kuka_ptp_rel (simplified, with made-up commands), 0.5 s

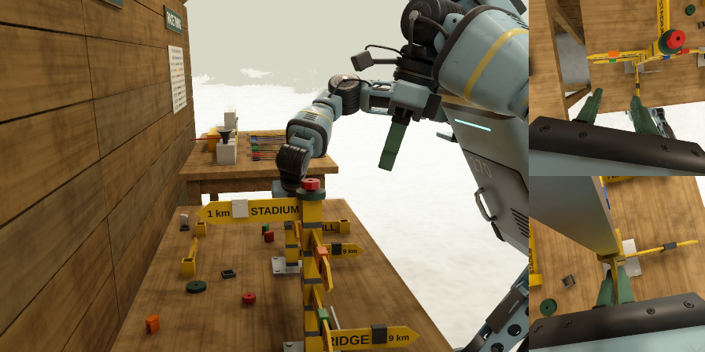R joints 128 28 -125 91 86 -85 -29, 538 -275 177, 0 -47 -88, -100 -1 0, 5. L joints 121 63 -58 121 100 -107 41, 429 296 454, 27 -9 -96, -30 -95 1, 47. Torso joints 410. Base. Camera 638 1032 610, -2 -97 -23, -100 3 -4

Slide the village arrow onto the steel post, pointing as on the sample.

R: PTP_REL {A1 -1.50, A2 -0.36, A3 -0.20, A4 -0.79, A5 -0.92, A6 0.88, A7 0.34}
R: GRIP(0.3)
